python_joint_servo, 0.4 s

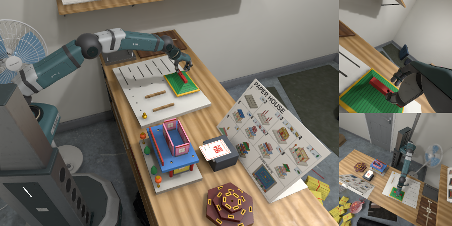R joints 61 62 48 32 11, 454 -674 124, 11 4 -99, 34 -94 0, 28, tips 15 25 125, 24 69 125, 7 68 125. Torso joints 611. Base. Camera -655 -549 928, 70 -4 -72, -4 -100 1
arm.servo_j([1.069, 1.086, 0.844, 0.559, 0.188])
arm.gripper.move(0.028)
arm.move_thumb(0.015, 0.025, 0.125)
arm.move_index(0.024, 0.069, 0.125)
arm.move_middle(0.007, 0.068, 0.125)
torso.move(0.611)
base.move(0.000, 0.000, 0.000)

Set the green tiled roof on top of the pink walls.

arm.servo_j([1.068, 1.113, 0.860, 0.514, 0.190])
arm.gripper.move(0.029)
